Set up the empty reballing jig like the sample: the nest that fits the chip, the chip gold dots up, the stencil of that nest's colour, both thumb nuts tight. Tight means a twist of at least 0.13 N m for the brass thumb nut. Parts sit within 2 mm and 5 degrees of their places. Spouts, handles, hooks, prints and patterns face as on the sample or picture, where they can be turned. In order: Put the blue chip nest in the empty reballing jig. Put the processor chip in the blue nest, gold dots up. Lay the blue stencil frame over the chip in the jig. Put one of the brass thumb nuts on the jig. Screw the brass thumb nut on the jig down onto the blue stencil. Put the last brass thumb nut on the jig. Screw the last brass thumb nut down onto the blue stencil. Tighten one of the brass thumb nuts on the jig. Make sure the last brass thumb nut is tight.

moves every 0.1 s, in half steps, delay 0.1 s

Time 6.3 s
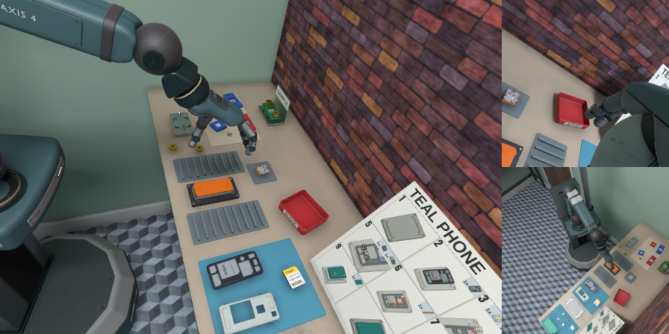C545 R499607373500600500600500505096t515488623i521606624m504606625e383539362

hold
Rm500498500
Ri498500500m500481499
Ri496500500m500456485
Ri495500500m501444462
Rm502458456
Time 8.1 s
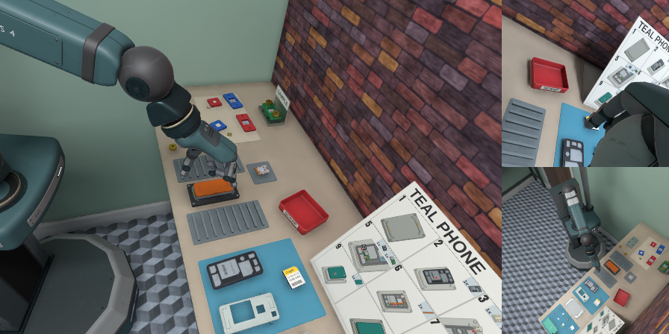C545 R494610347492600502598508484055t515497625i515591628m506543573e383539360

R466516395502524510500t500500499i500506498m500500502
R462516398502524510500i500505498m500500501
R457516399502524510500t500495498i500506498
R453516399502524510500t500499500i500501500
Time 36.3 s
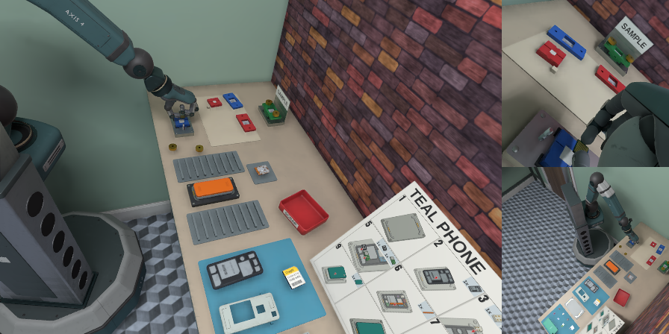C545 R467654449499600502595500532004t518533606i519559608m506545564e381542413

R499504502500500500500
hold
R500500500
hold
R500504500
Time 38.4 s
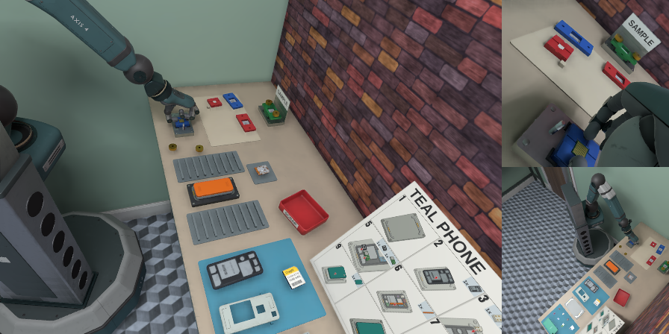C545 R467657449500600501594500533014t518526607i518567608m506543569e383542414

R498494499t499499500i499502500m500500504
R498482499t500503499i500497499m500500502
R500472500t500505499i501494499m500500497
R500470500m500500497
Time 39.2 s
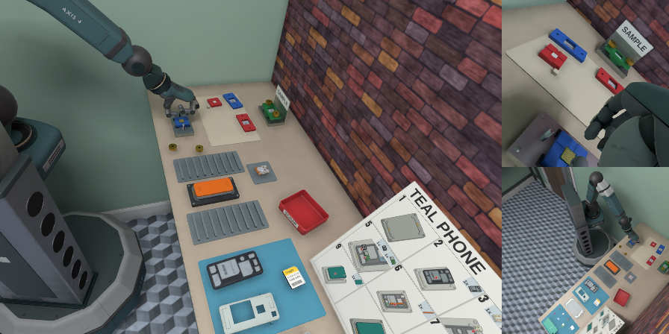C545 R467652449500600501594500533012t517527606i518566607m506543573e379541412

Ri500501501
Rt501498503i499505506
Rt500489513i497516515
Rt500477518i497530516
Rt497467514i499532509
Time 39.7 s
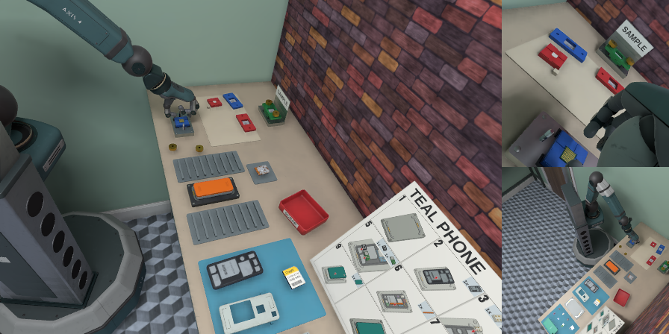C545 R467652449500600501594500533031t518517618i514584623m506543574e379541412

Rt498473505
Rt498483499
Ri500503499
Rt499496499i500501500
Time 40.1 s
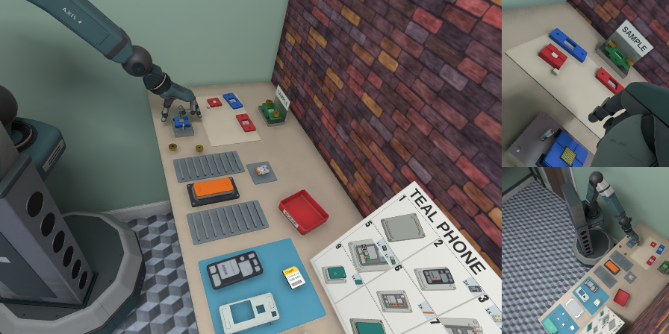C545 R467652449500600501594500533069t516490623i515605624m506543574e379541412

R500498500t499501501i500498501
R502482501t500502501
R506466505t500505501i500496501
R526464524500496500500t500505501i500499500
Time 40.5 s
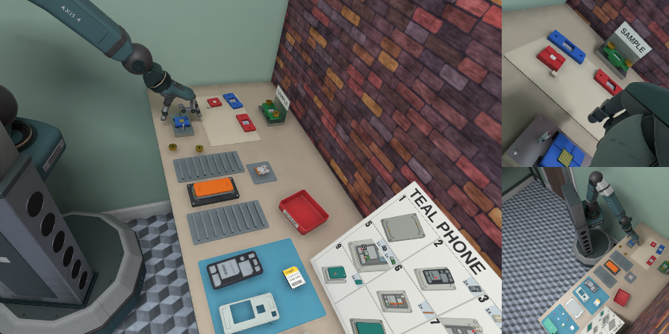C545 R467648449500600501594500533067t515491624i515602625m506543574e377541411

R547474549498492499500t500509502i500495502m500500498
R563488566498490499500t500501501i500497501m500501500
R570496574498490499500t500504501i500493502m500500499
R571500577498490499500t500500499i500497500m500500501
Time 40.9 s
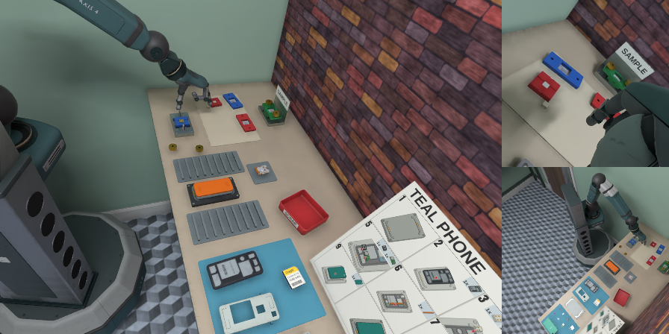C545 R480645462499600500592500540060t515496625i515598626m506544574e387544417

R573500578501490498500t500506499i500498499
R571500577501492498500t500501499i500499499
R571500577501492498500t500503499i500494499
R570502574499492497500t500504500i500495500
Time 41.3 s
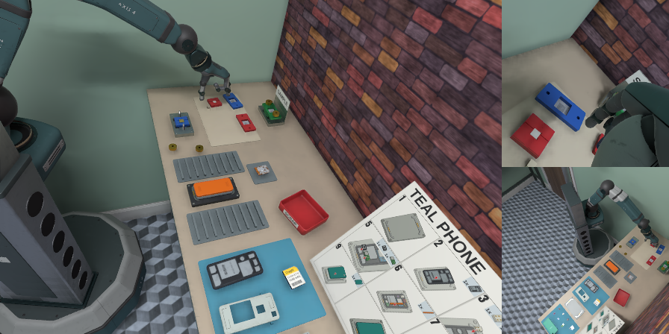C545 R495645478500600499589501546053t515500624i515593625m506543574e401552426

R564504569499492497500t500505500i500495500
R552514556t500506500i500495500
R537524541501496498500t500505500i500495500
R521530524t500505500i500495500
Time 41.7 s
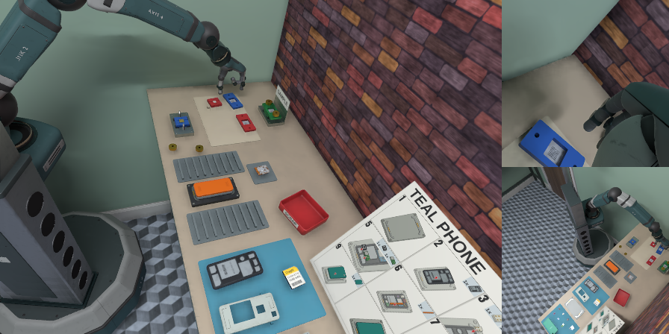C545 R507648490500600499587501550043t515506624i515586625m506543574e411562433

R507528508t500505500i500495500
R500518500t500504500
Rt500502500
Rt500506500i500494500m500500498
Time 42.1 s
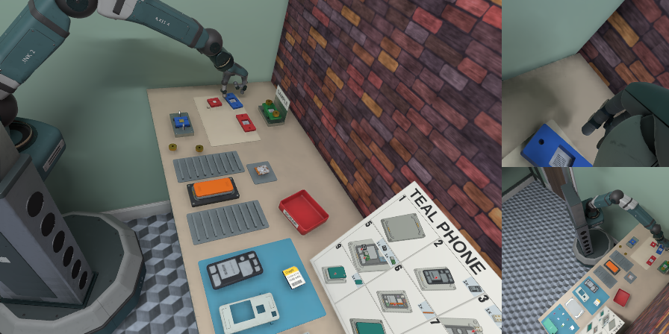C545 R508652491501600499587500550037t515511624i515582625m506543574e413564435

Rt500501500i500498500m499500500
R500502500i500501500m500500501
R500514500m500500501
R500526500i500502500
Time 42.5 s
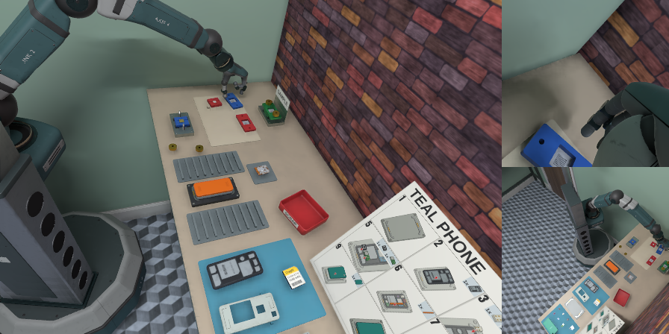C545 R508653491501600499587500550035t515512624i515581625m506543574e413564435

R500530500
R500526500
R500516500
R500506500
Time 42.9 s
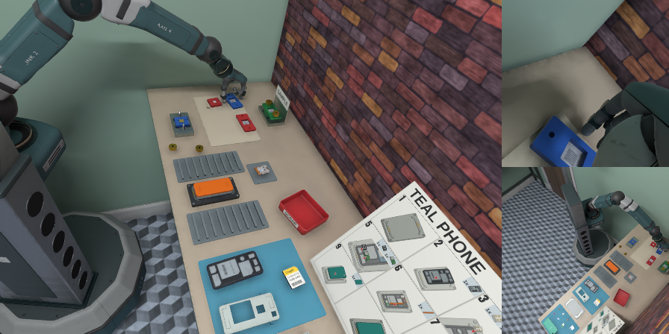C545 R508658491501600499587500550035t515512624i515581625m506543574e415566436

hold
Rt500505500i500495500
hold
Rt500505500i500495500
Rt500505500i500495500
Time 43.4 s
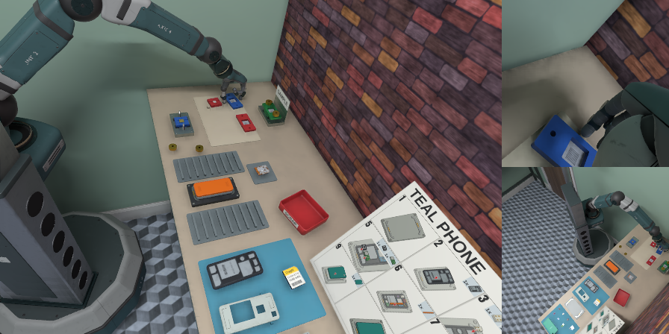C545 R507658491500600499587500550032t515514624i515577625m506543574e415566436

Ri500499500
Rt500501500
Rt500504499i500495499m500500499
Rt501508499i501491499m500500497
hold
Rm500500497
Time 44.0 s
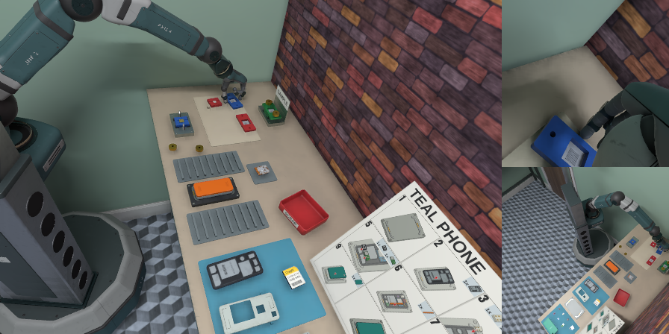C545 R508658491501600499587500550026t515519624i515576625m506544572e415566436

Rm500500497
Rm500500497
Rm500500497
R498496499m500500497
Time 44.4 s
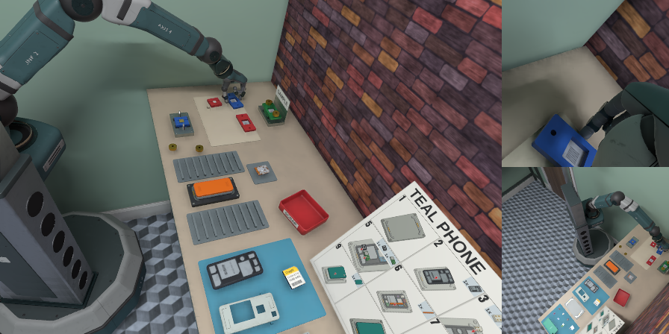C545 R508658491501600499587500550025t516520624i515576625m506544568e415566436

R498484499m500500497
R496464498m500500497
R496446495t500505500i501492499m500500497
R486444484500502500500t500505500i500494499m500501498
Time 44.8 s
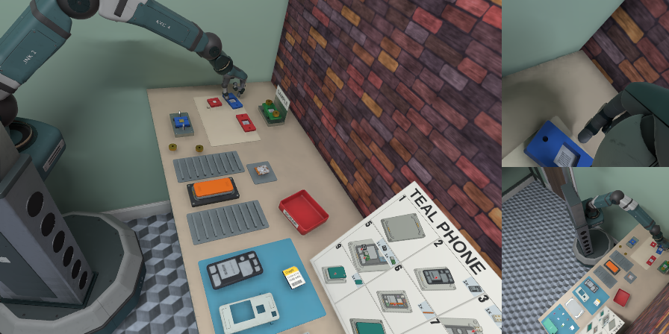C545 R507651491501600499587500550018t516523624i516568625m506544565e413564434

R465454464502504501500t500505499i500495499m500501498
R443470444502506501500t499502501i499500501m500500510
R448488449501506503500t499501501i499500502m500499511
R475498474t499501501i499500501
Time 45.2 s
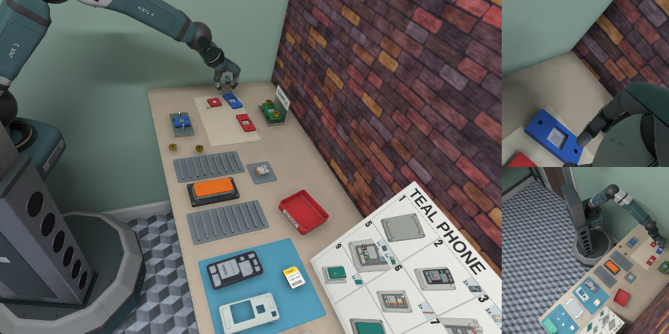C545 R498644481501600500589499546012t515527624i516565625m506543571e403554428

Rt500504500i500496500
Rt500505500i501494500
Rt500505500i500495500
R500500500500500500500t499504500i500495500
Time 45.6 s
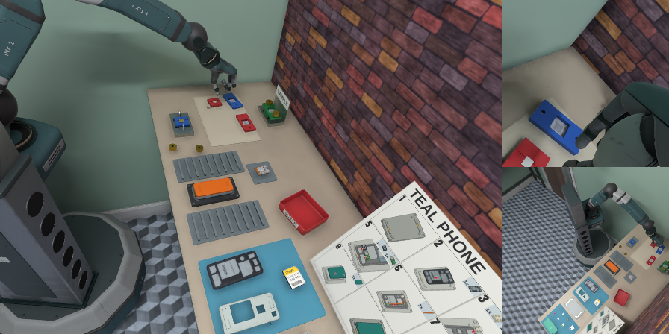C545 R497645481500600500589500546005t515531624i516560626m506543574e403554427

Rt500504500i501494500
Rt500504500i501495500
Rt500504500i501494500
Rt500504500i500495500
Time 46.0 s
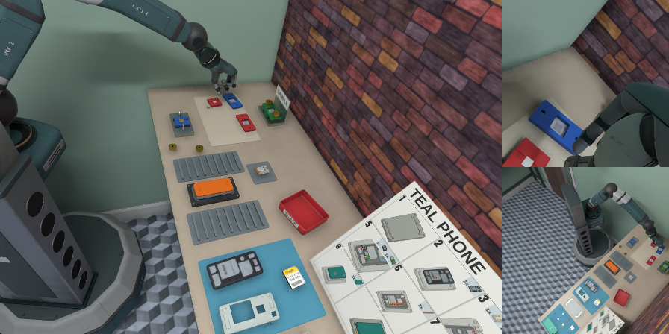C545 R497645481500600500589500546000t515536624i517555626m506543574e403554427

Rt500503500i500497500
Rt500495502i499509502
Rt499478503i498528503
Rt500464502i499540501
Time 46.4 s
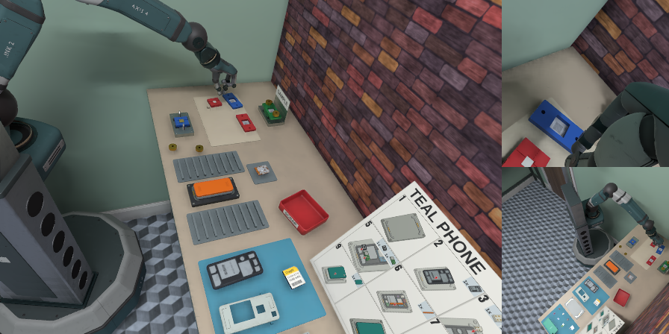C545 R497645481500600500589500546006t515531626i516562628m506543574e403554427

Rt501459498i500538498
Rt501469496
Rt500482496i500514497
Ri500510497
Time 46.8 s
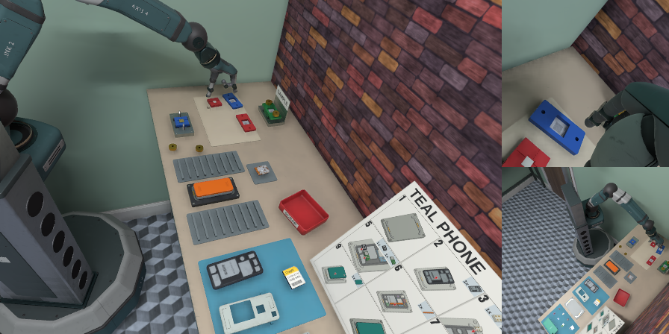C545 R497645481500600500589500546065t516491624i515599626m506543574e403554427

hold
Rt500502501i500501500
R502502501
R505504503t500504501i500496501
